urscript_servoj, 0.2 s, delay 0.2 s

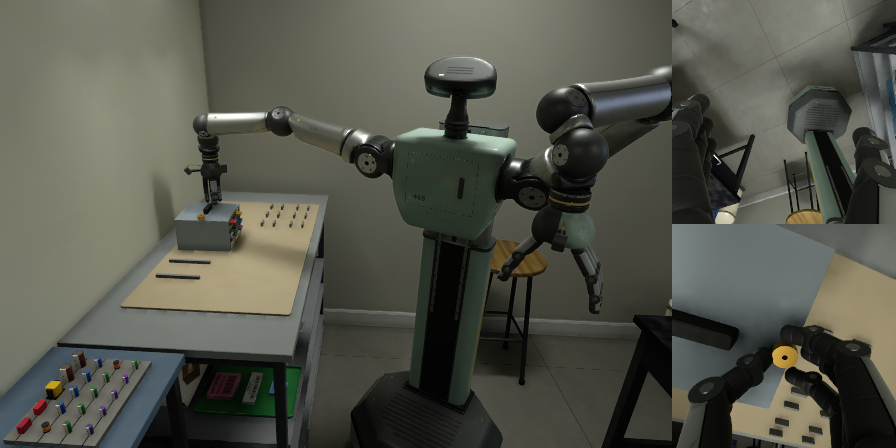R joints -10 107 -34 36 -76 45 164, 185 -866 149, 0 0 -100, -58 -82 0, 24, tips 0 -19 145, 23 6 144, 0 24 149, -23 7 144. L joints -24 142 34 100 -79 45 -139, 495 341 330, 0 0 -100, 0 -100 0, 126, tips 0 76 145, 23 -74 147, 0 -74 147, -23 -74 147. Torso joints 692. Base. Camera 1260 393 718, -77 -50 -39, -55 83 2
servoj([-0.1679, 1.8619, -0.5954, 0.6369, -1.3243, 0.7869, 2.8597]) # right
rq_move(206) # right
set_thumb([0.000, -0.019, 0.145]) # right
set_index([0.023, 0.006, 0.144]) # right
set_middle([0.000, 0.024, 0.149]) # right
set_ring([-0.023, 0.007, 0.144]) # right
servoj([-0.4177, 2.4741, 0.5999, 1.7442, -1.3723, 0.7818, -2.4200]) # left
rq_move(0) # left
set_thumb([0.000, 0.076, 0.145]) # left
set_index([0.023, -0.074, 0.147]) # left
set_middle([0.000, -0.074, 0.147]) # left
set_ring([-0.023, -0.074, 0.147]) # left
set_torso([0.692])
set_base([0.000, 0.000, 0.0000])

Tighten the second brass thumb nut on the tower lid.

servoj([-0.1178, 1.9369, -0.8042, 0.7860, -1.1081, 0.8993, 2.2809]) # right
rq_move(183) # right
set_thumb([0.000, -0.027, 0.144]) # right
set_index([0.023, 0.021, 0.146]) # right
set_middle([0.000, 0.025, 0.147]) # right
set_ring([-0.023, 0.022, 0.146]) # right
servoj([-0.4184, 2.4749, 0.5995, 1.7425, -1.3723, 0.7824, -2.4213]) # left
